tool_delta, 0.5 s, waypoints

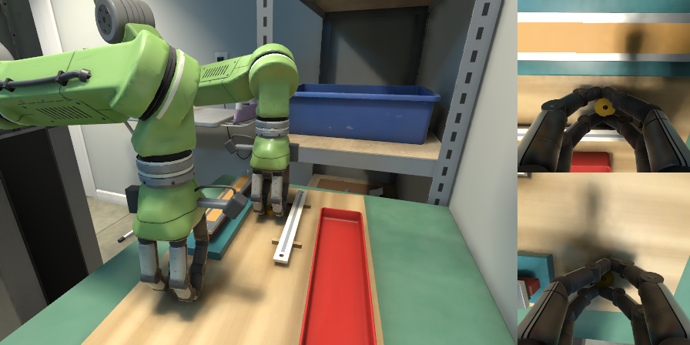R -103 271 294, 0 100 0, -17 0 -99, 0, tips 20 2 143, 18 10 148, -18 -1 143, -18 -9 148. L 23 273 497, 0 100 0, 29 0 96, 0, tips 19 4 145, 18 -9 146, -18 -6 146, -18 7 145. Base. Camera 297, 0 37 93, 100 1 0

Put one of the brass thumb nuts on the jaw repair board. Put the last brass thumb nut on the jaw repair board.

R500500500500500500501t499513492i500469481m500480488r500531481 L500500500500500500512t497502499i500487501m500502498r500512501 B500500500
